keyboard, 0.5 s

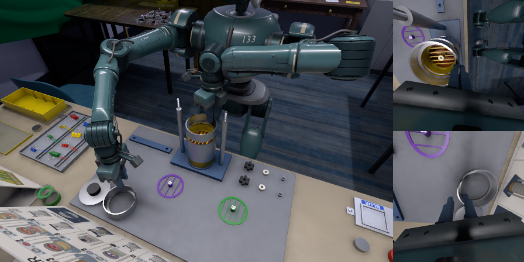R -246 600 390, 0 100 0, -11 0 -99, 23. L 38 481 548, 0 100 0, 67 0 75, 3. Base. Camera 672, -1 70 71, 100 2 0

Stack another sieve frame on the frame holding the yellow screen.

L> f15 x3
